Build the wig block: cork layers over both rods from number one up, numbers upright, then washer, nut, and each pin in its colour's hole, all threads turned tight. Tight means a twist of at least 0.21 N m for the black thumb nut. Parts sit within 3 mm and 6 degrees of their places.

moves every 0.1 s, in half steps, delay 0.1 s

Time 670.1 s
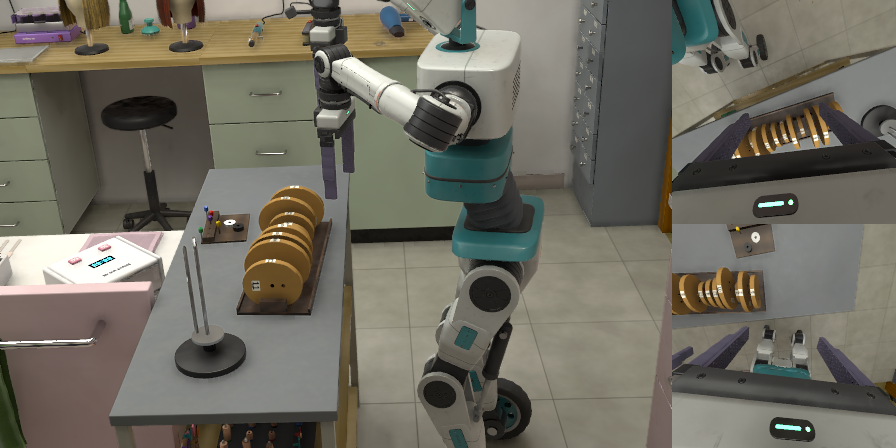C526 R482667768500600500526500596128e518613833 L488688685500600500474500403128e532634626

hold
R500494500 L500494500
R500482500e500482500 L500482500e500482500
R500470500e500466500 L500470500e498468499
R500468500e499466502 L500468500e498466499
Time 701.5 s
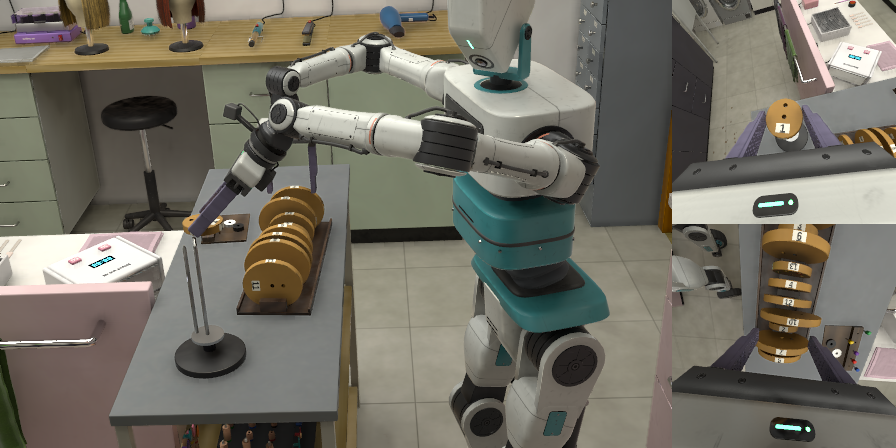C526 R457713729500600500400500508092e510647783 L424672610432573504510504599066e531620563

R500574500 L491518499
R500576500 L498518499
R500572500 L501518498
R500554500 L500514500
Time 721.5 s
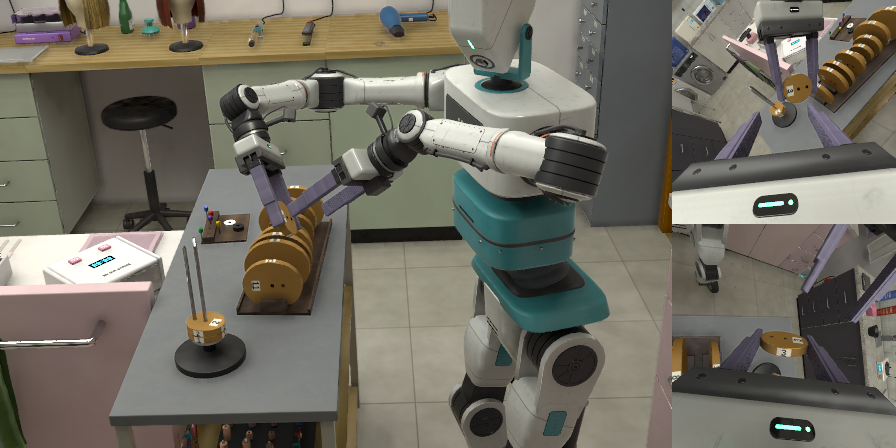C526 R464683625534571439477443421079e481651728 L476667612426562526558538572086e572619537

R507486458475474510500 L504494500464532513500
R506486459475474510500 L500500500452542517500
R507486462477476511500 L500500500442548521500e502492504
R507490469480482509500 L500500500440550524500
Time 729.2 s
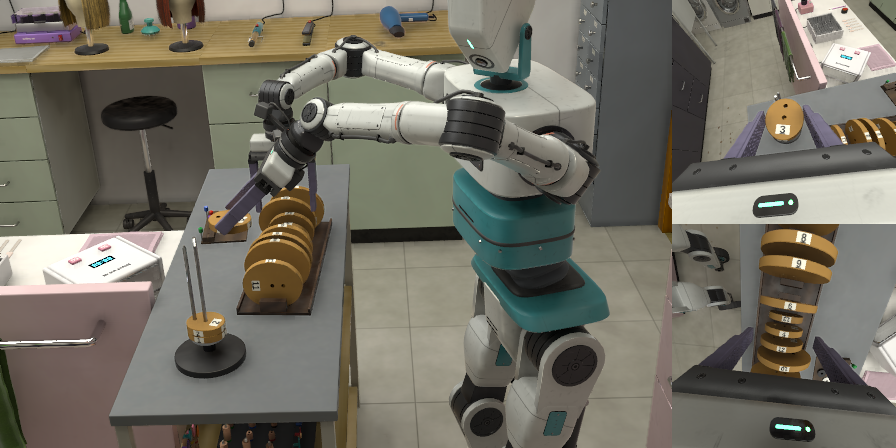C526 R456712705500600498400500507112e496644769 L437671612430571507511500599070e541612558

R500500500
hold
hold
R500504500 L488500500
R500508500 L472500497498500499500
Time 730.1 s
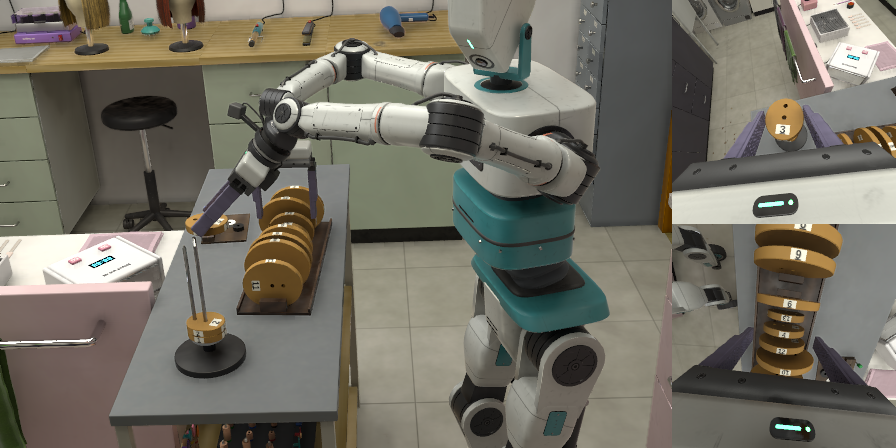C526 R456718706500600500400500509112e496645769 L425671610432573505511504599070e534614564

R500570500 L474514496e484506518
R500570500 L491518499
R500554500 L498520499
R500534500500500500471 L500518500
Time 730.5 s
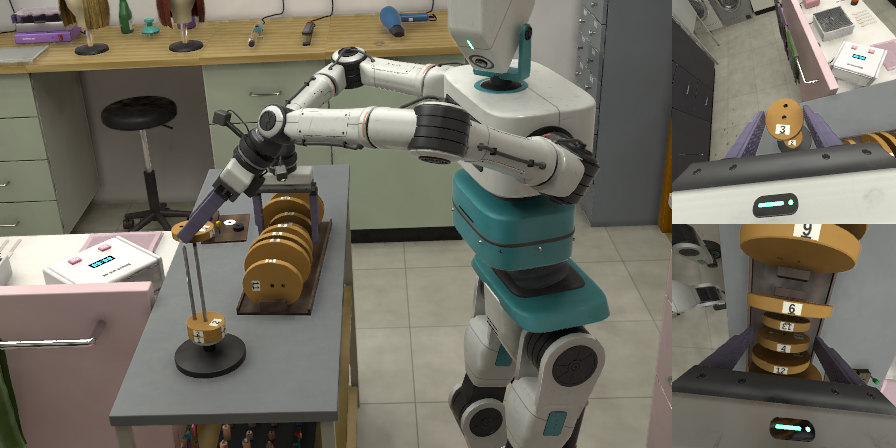C526 R455733706500600500400500509112e495650768 L420674610432573504511505599070e530617568

R500518500 L500514500
R500506500 L500510500
hold
hold
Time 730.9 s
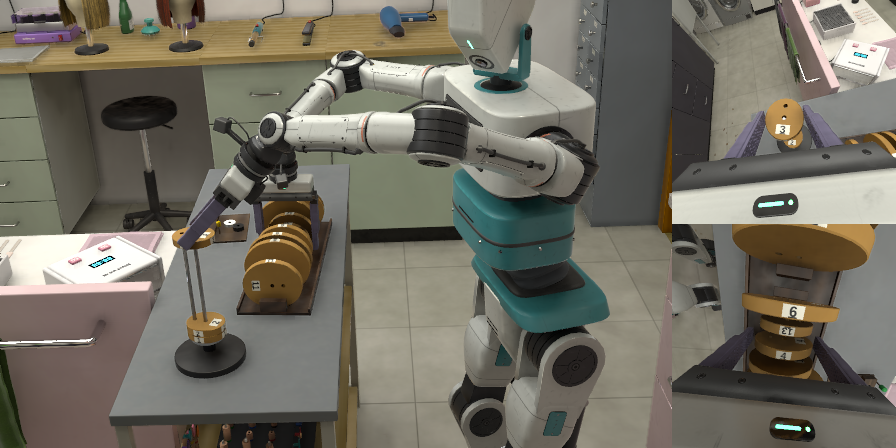C526 R455736705500600500400500509112e495652767 L420677610431573504511505599070e529618568

hold
hold
R500500500
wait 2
L500504500
L499510502
L501522503
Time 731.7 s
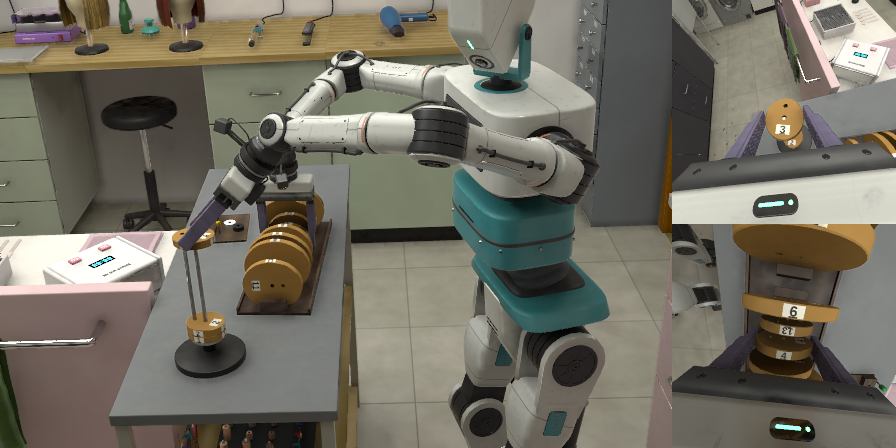C526 R456736706500600500400500509095e495652767 L420678609431573504511505599070e529618568

L502532501500502500500
L502548501504502500500
L500560500510500504500
L500576500
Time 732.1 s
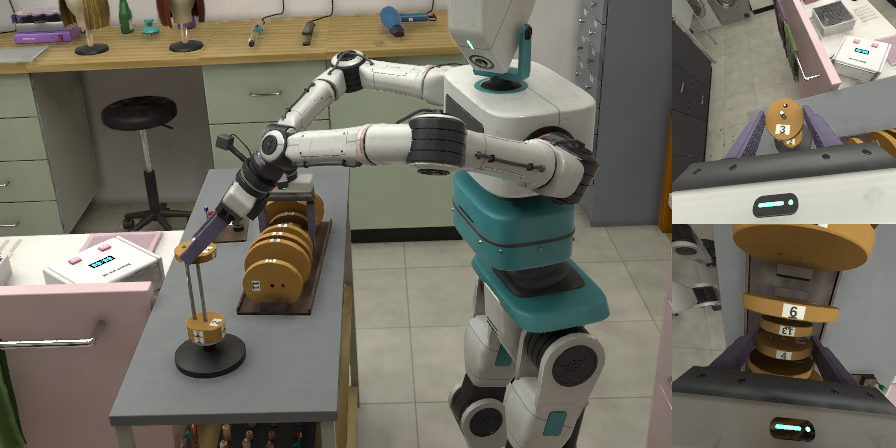C526 R456736705500600500400500509095e495652767 L420686609431572505511503599070e529621566

R500496500 L500586500
R500482500 L500592500502500501500e485534502
R500460500 L502594501
R500430500 L502584501
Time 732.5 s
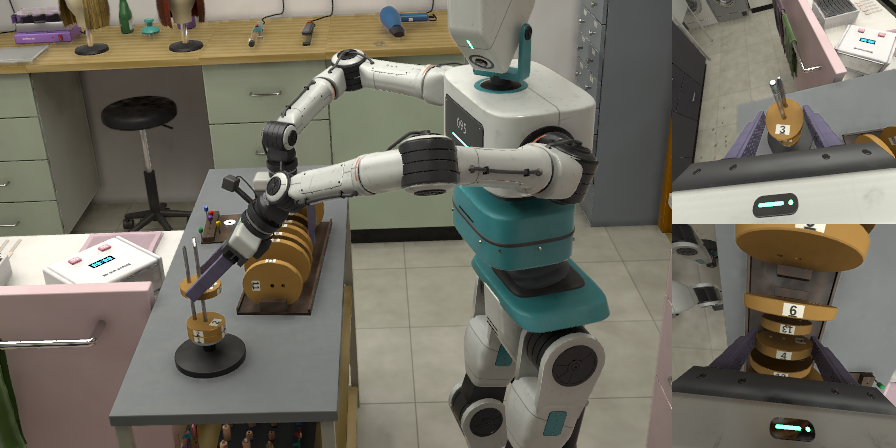C526 R456733706500600500400500509095e495651768 L420706609430571507511501599070e526628565

R499406497498498499500 L502568501
R501404491497494498500 L500544500e495540492
R502414482496490500500 L500524500e499532490
R503430469491482499500 L500512500e500514496
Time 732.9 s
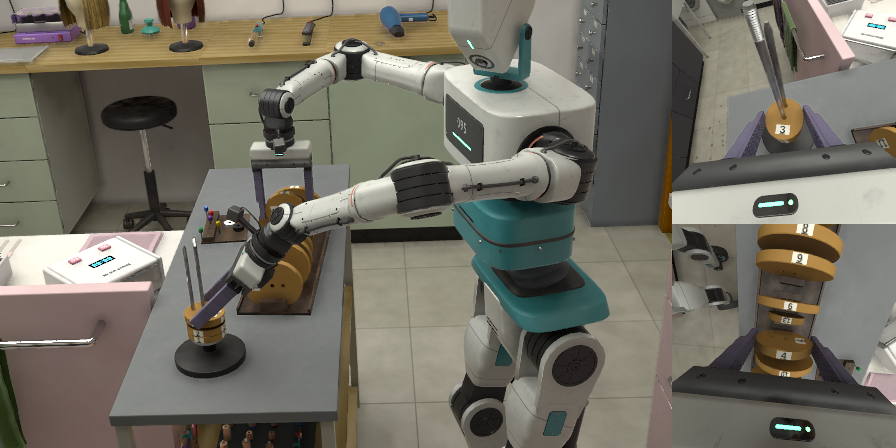C526 R456714704500600498400500506095e496645769 L420719609430571507511501599070e523638565

R504444460487474499500 L500504500500500500516e501504498
R503452453484470499500
R504456448481468500500 L500502500
R505458447481466500500e492488486
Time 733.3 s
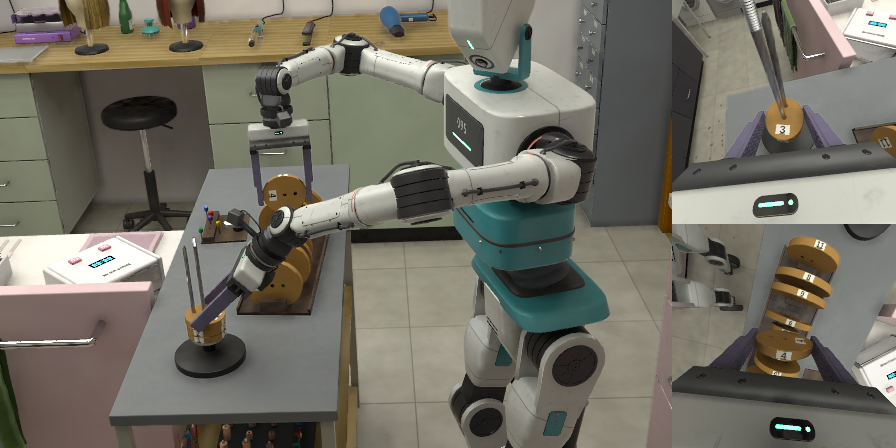C526 R457701695502599488401500485095e495642767 L420720609430571507511501599070e523640565

R504458448481466500500 L502500501
R504456448482468498500 L508484498
R506458448482468498500 L517464496
R506456448483468501500 L531438496
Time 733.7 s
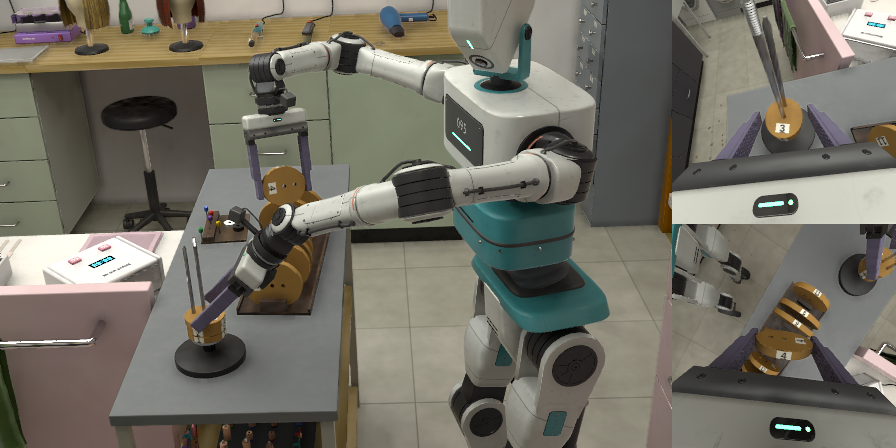C526 R458691683508597475408497460095e493640763 L422718609430571507511501599086e523640564

R506456448483468501500 L543418496500502500500
R506458448481468500500 L553412497497506501500e546440467
R506460448481468500500 L560418497493512503516e552440469
R506462448481468500500 L570426501490518505500
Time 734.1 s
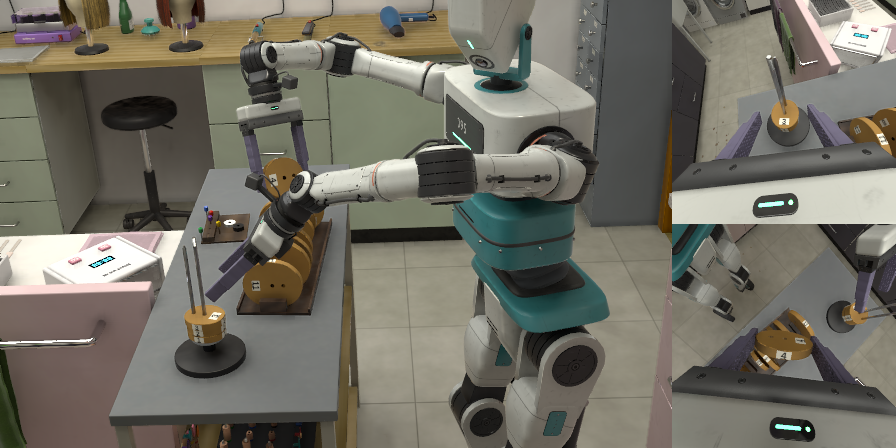C526 R459682671516592465421490439095e489639756 L432700609429570508514502599086e531629557

R506466448480468502500e484496465 L578432503487524506500
R506472445481470505500e486498466 L582434504486530508500
R506476445480472506500e486502466 L586438506483532508500
R507484443478472505500e486508466 L587440507482532510500
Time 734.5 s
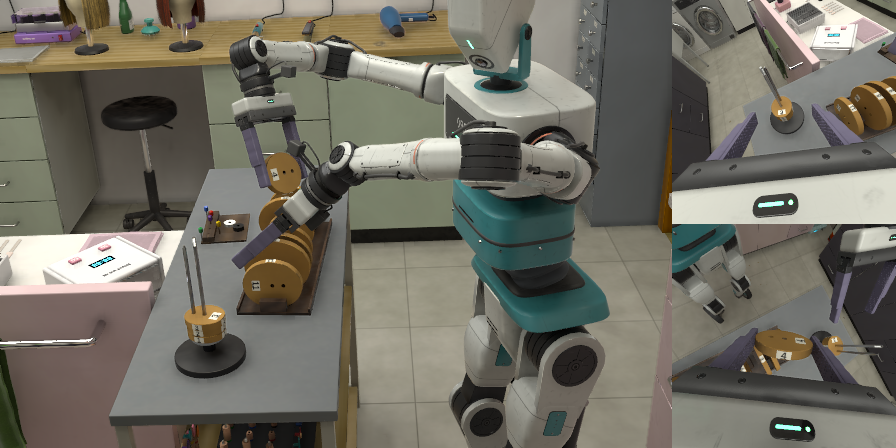C526 R461675659524587457439479424095e486639748 L449685609427567515532514594102e546620548

R506490440477472507500 L587440507482530510500
R505496438477472507500 L586442506485530509500
R505500438476474509500 L581444505485530509500
R505506438475476510500 L562458505488524509500e563504478
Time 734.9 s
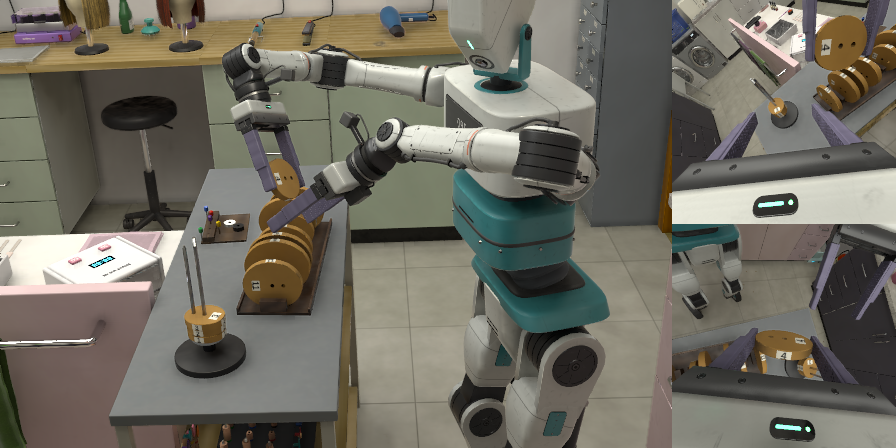C526 R462673646530580448458463417095e483642740 L468671611426563524551529581102e565617540

R505510438475476510500 L542472505489518507500
R504512437475476510500 L520486503476524509500
R505512435474476512500 L504498500461534514500
R505510435474476512500e495524462 L500500500449542518500e500500500
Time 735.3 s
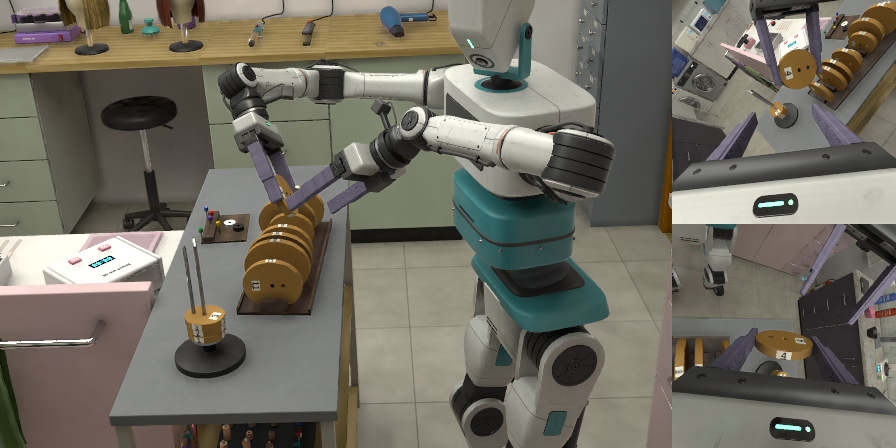C526 R464675632535572440478444420095e481648733 L476666612426562527562545565102e575618537

R507512436474476512500e497522456 L500500500441550523500e501494506
R507512439475476510500e499526452 L500500500439554523500e500502500
R506510440475478510500e500524453 L500500500438554525500
R505508454480482509500e500516458 L500500500438552525500
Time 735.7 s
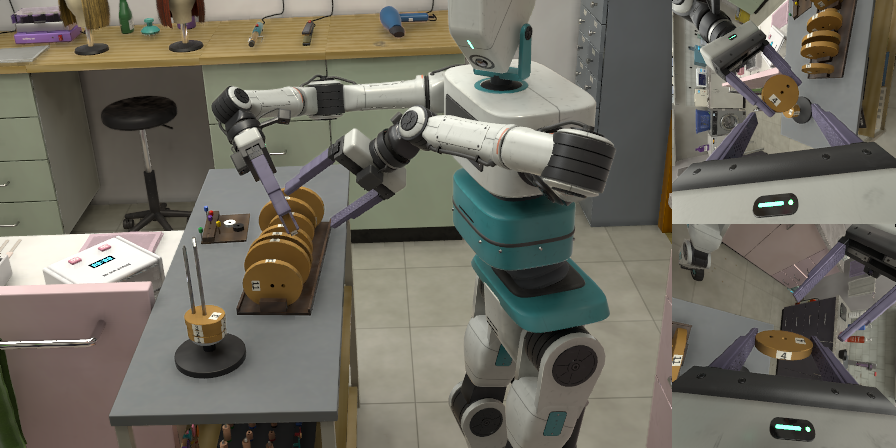C526 R466677617542562434497428431095e480653722 L476666612427562528567574512102e575618537

R503506472487488506500 L500500500439552523500
R503502488 L500500500445546520500
L500500500455538517500
R500500500 L502500501473522509500
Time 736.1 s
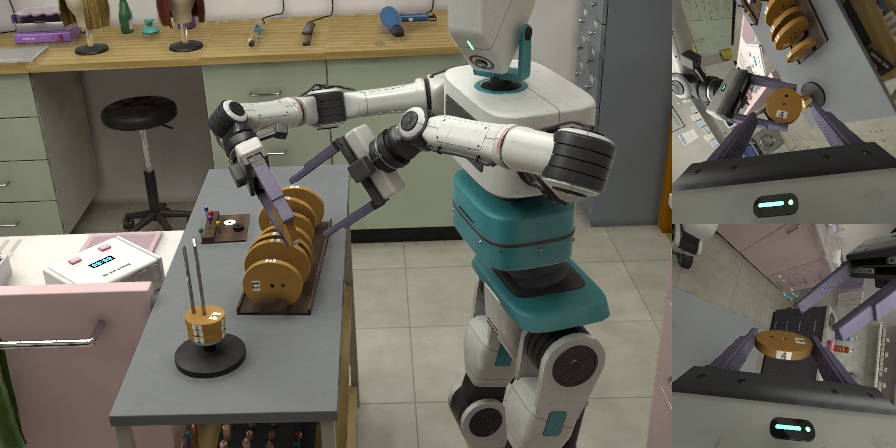C526 R467678612545558432505422437095e481656716 L476666612427562527548576456102e575618537

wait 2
L500500500500500500500
hold
L497502501
L492506502
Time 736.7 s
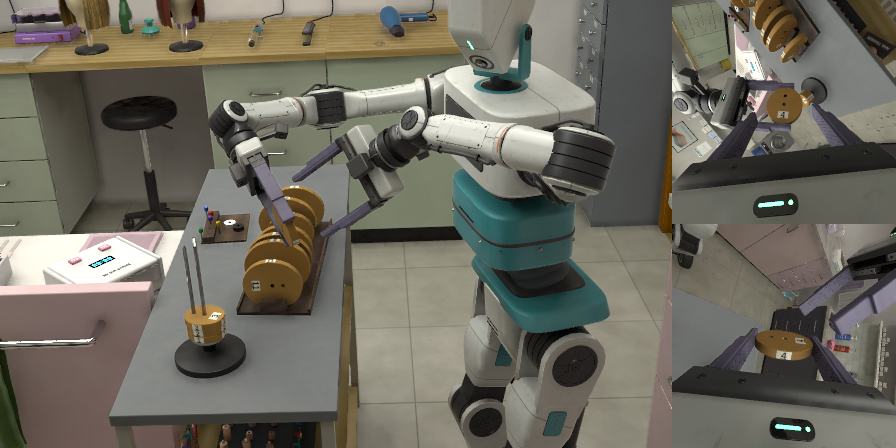C526 R466679612545558432505422437095e481656716 L476666612427562527543573447102e575618537

L485512505
L473524509
L463532515
L457536516
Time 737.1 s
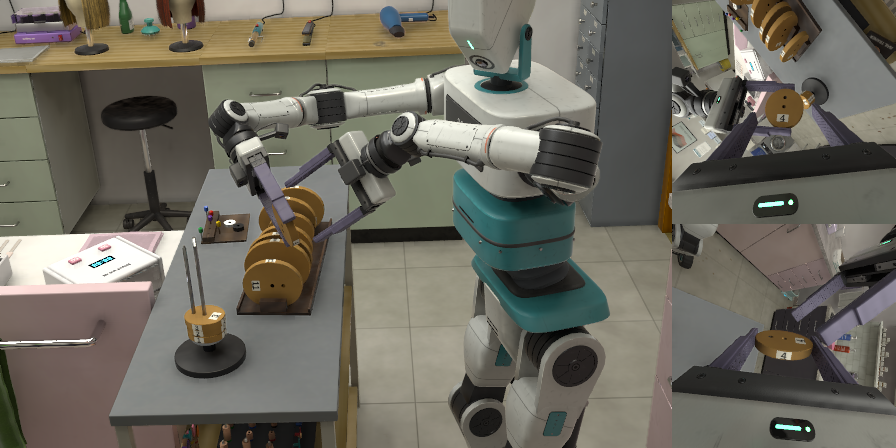C526 R467679612545558432505422437095e481656716 L471670613427563527543573447102e571617539

L459534517
L471526513
L484516507
L492506502
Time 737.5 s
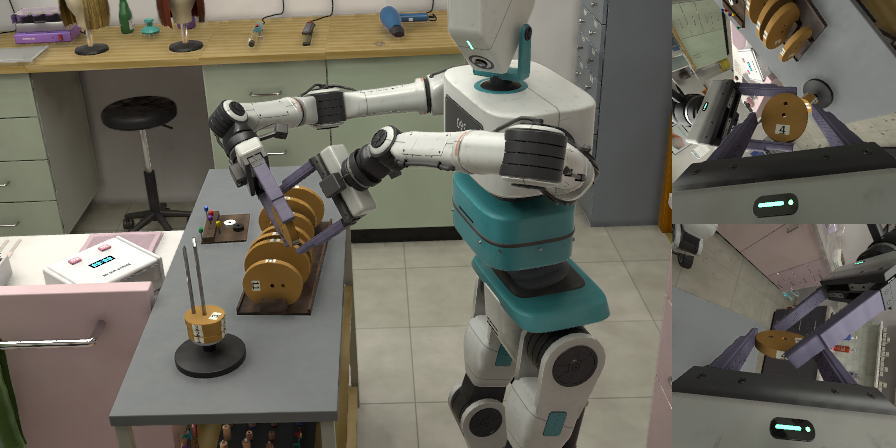C526 R466679612545558432505422437095e481656716 L464677617427563527543573447102e561617542

hold
L500500500
L503500499502500501470
L501500498
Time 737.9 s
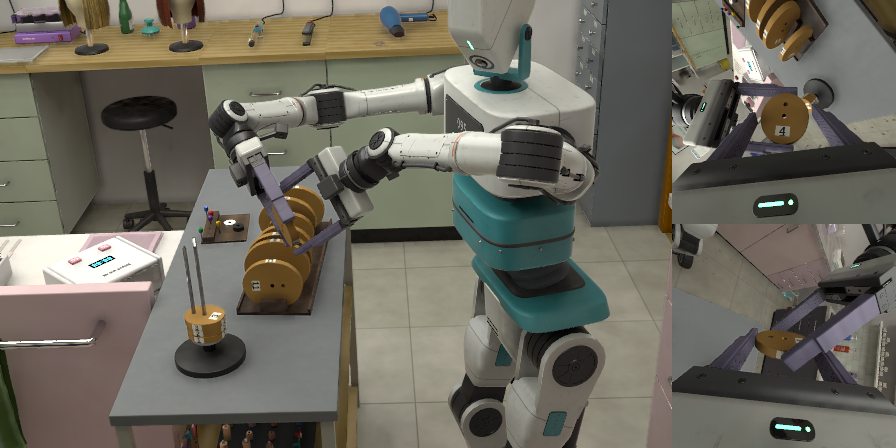C526 R466679612545558432505422437095e481656716 L463677617427562527543573447102e559618542

L498502499500500500500
hold
hold
hold
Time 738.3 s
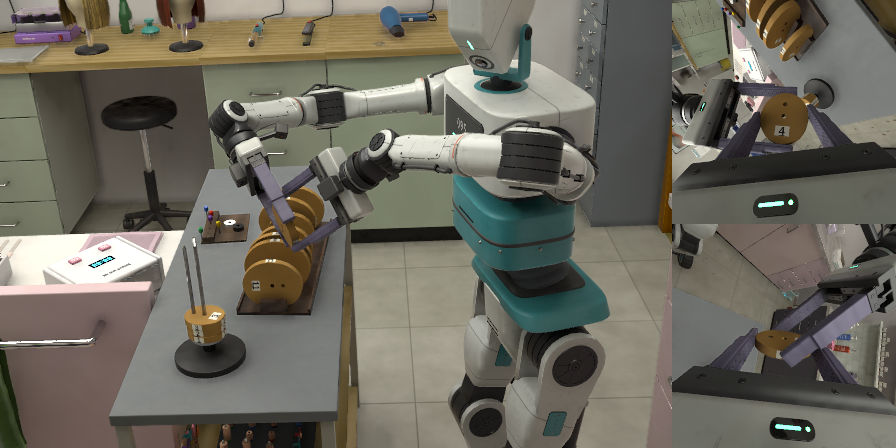C526 R466679612545558432505422437095e481656716 L463677617427562527542574447085e560618542

hold
hold
R500500500500500500521
hold
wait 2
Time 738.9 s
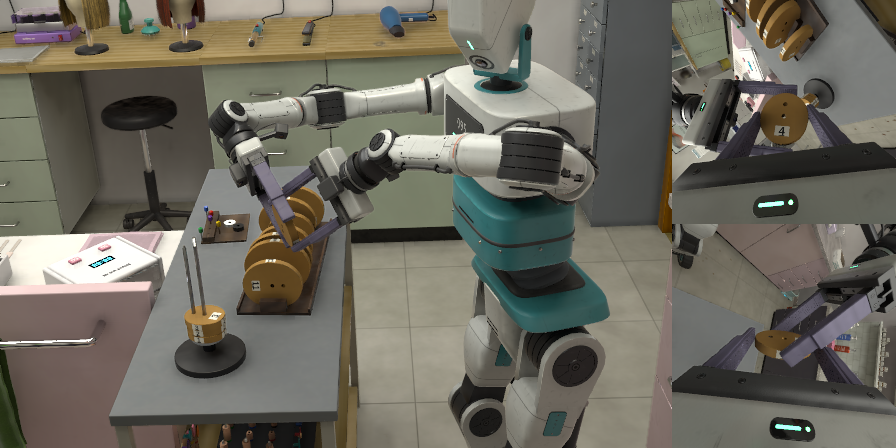C526 R466679612545558432505422437115e481656716 L463677616427562527543574447084e560618542

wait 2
R496494507 L502502497
R487484518 L505506491
R475470536 L512514484
R465456556 L518524474
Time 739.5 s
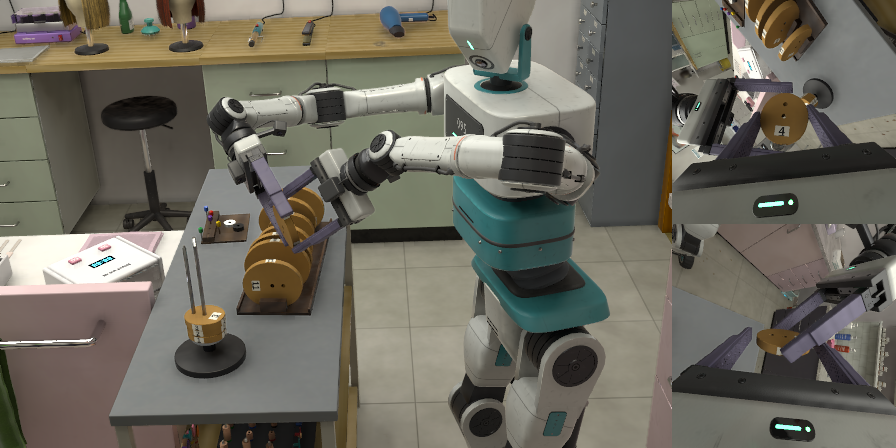C526 R465677614545558432505422437116e481655716 L463678616427562527543574447084e560619541

R465458568504504498512 L517524473
R476474570510510495500 L513516480
R485496571516516493500e500482557 L499506490501496498500
R495512570521522492500 L480494497500492496500
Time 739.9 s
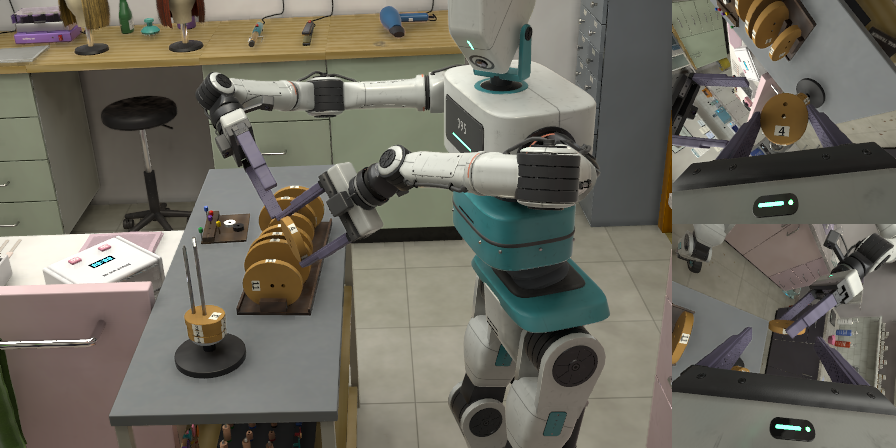C526 R458669627543560432501425434116e480651723 L467683610426562528542574448084e565624537

R501524571525524490500 L456482503501484494500
R501528571525524490500 L430472506504476490500
R502526569523524489500 L416468507506472487500
R502526569523524489500 L413464508507470488500
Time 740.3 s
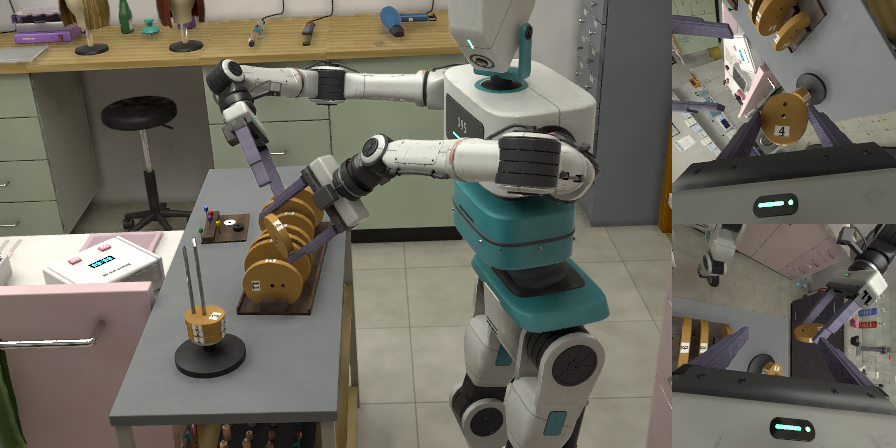C526 R457673643535569437483438423128e482650738 L458679610427565520552572455084e556618543

R502524569525524490500e516486550 L427466509505472491500
R501522571525524490500 L447476505503480495500
R504524570525524490500 L470486503514476497500
R504526570525524490500 L488494500535462496500e494498510
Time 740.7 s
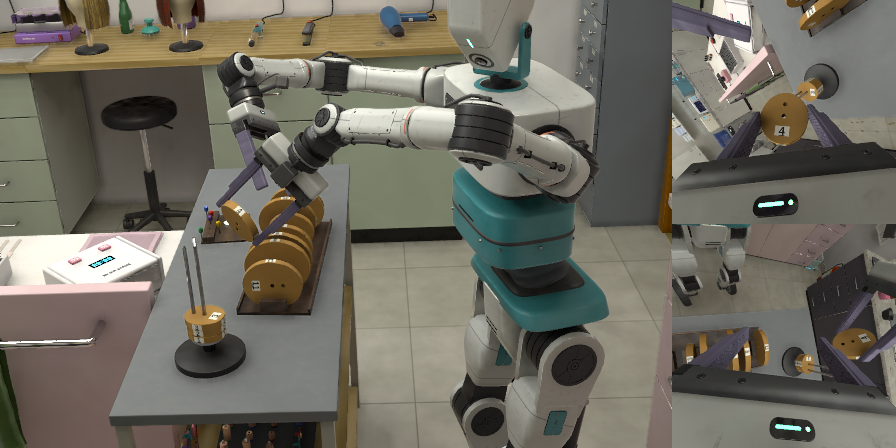C526 R457678659529577444463455419128e486648750 L442673612430571509566569469084e543612556

R504524570525524490500 L497498498553448495500e502502501
R504522570524526491500 L501498498565436493500
R504522570521526492500e523490540 L500498500571428492500
R501524571520528494500e526490542 L500500500573426491500
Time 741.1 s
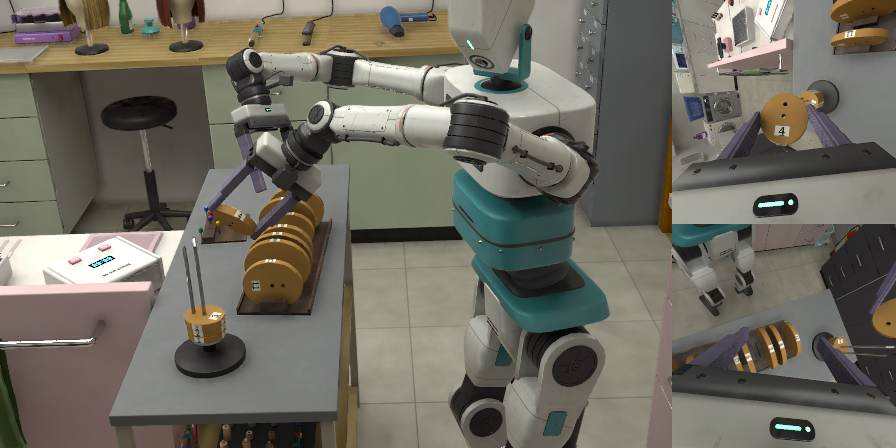C526 R458684675525585454444474421128e490647759 L440672612430571508570567522084e542613556

R501524571522528495500 L500500500573426491500
R502522569521528496500 L501502498573426491500
R501522571518530497500 L500500500568430492500e498506496
R503522572518530497500 L500500500561440493500
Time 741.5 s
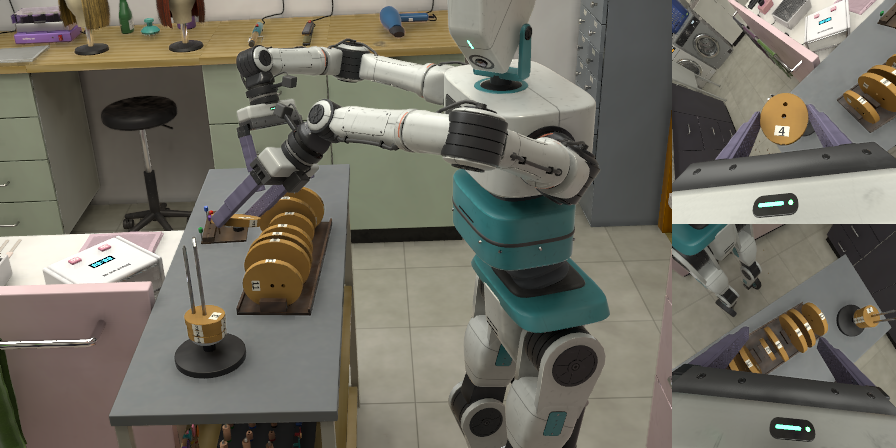C526 R458689690519591463427488433128e496646769 L440672612430571508541531586084e542615555

R503522572517530499500 L499500502543458496500
R501522571519530500500 L500500500518480497500
R501524571519532500500
R501522571518532502500 L500500500500500500500
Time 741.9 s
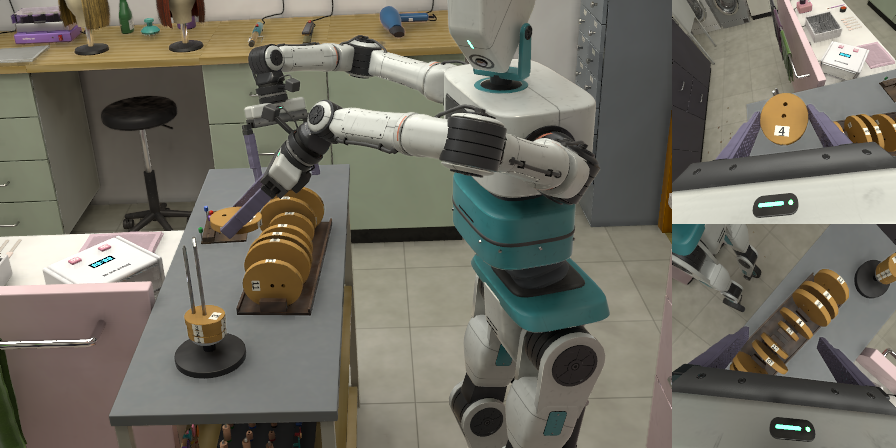C526 R458694707512595472413496451128e503647777 L440672612430571508511500599084e541617555

R501522571518532502500
R502522569516532501500
R504522570516532501500
R503522572518532502500
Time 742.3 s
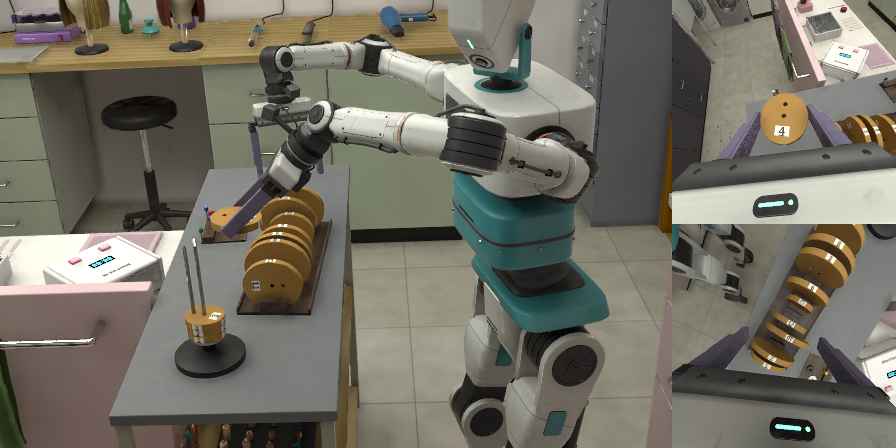C526 R459699722505598482403500474128e510648784 L440672612430571508511500599084e541617555

R503522572518530502500
R504522570518530502500e529500518
R503518560514526499500e522498514
R502510543510518499500 L500498500
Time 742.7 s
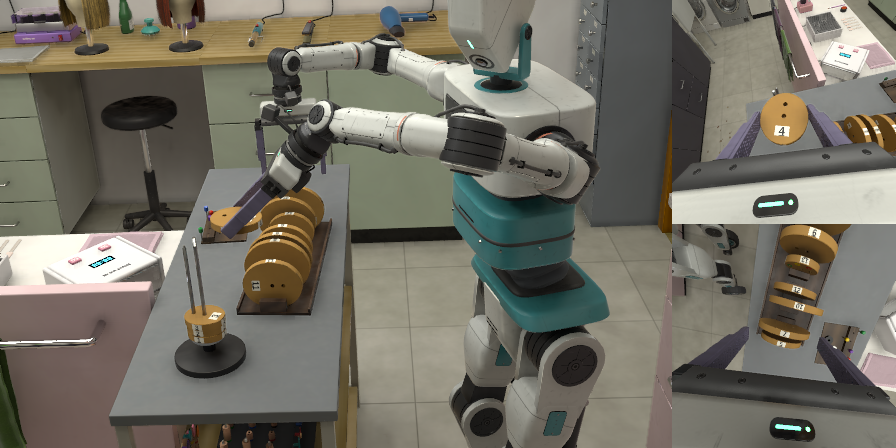C526 R459704737501600493400501496128e517649788 L440672612430571508511500599084e541617555

R501506524507512500500
hold
hold
R498500499
